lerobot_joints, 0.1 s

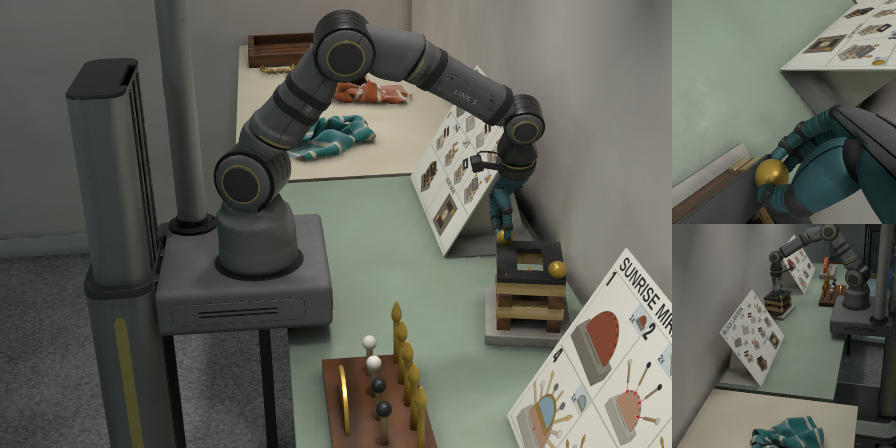R joints 21 29 22 95 7 58 -97, 478 5 139, 2 -35 -94, -2 94 -35, 21, tips 12 22 104, 18 56 105, 3 56 105. Torso joints 555. Base. Camera 100 -1430 836, 6 91 -42, 100 -8 -3
{"j1.pos": 21.5, "j2.pos": 29.5, "j3.pos": 22.1, "j4.pos": 94.9, "j5.pos": 7.0, "j6.pos": 58.3, "j7.pos": -97.2, "grip.pos": 26, "thumb_x.pos": 11.6, "thumb_y.pos": 22.1, "thumb_z.pos": 104.1, "index_x.pos": 17.8, "index_y.pos": 56.1, "index_z.pos": 104.7, "middle_x.pos": 3.4, "middle_y.pos": 55.8, "middle_z.pos": 104.6, "t1.pos": 555.2, "forward.pos": 0.0, "left.pos": 0.0, "turn_left.pos": 0.0}

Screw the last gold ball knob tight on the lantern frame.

{"j1.pos": 17.7, "j2.pos": 24.9, "j3.pos": 16.4, "j4.pos": 100.7, "j5.pos": 10.9, "j6.pos": 47.6, "j7.pos": -70.7, "grip.pos": 8, "thumb_x.pos": 16.5, "thumb_y.pos": 42.0, "thumb_z.pos": 98.1, "index_x.pos": 17.2, "index_y.pos": 44.2, "index_z.pos": 101.0, "middle_x.pos": 3.6, "middle_y.pos": 50.7, "middle_z.pos": 102.9, "t1.pos": 555.1, "forward.pos": -0.1, "left.pos": 0.0, "turn_left.pos": 0.0}
